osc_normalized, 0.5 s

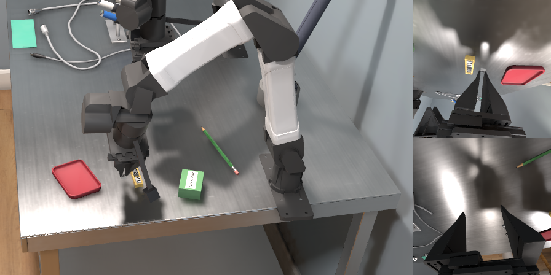R 269 2 102, -3 0 -100, -5 100 0, 75. L 394 270 26, 10 -50 -86, 99 15 3, 9. Camera 492 1324 939, -19 -77 -61, -98 17 9

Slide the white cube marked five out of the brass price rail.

[0.000, 0.000, 0.000, 0.000, 0.000, 0.000, -1.00, 0.015, 0.001, -0.048, -0.001, 0.038, -0.007, 1.00]
